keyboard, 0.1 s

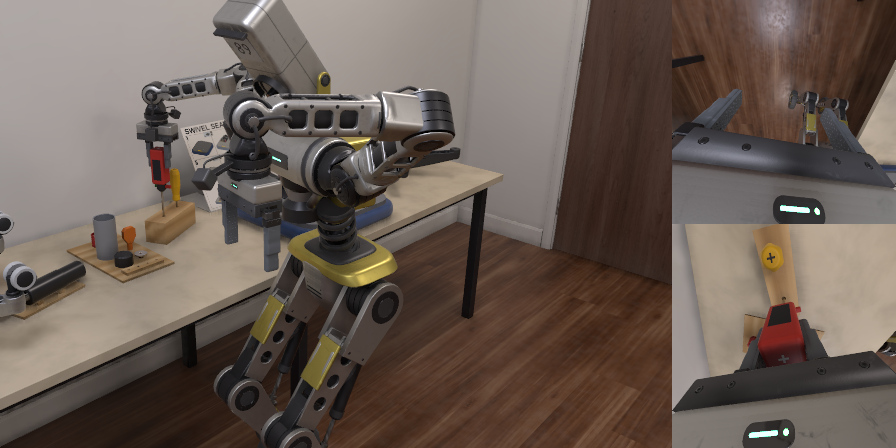R -510 628 1988, 0 100 -1, 97 0 -25, 42. L -120 442 974, 0 100 0, -60 0 80, 110. Base. Camera 1528, 1 38 93, 100 -2 0

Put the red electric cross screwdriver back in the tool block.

R> f6 x10
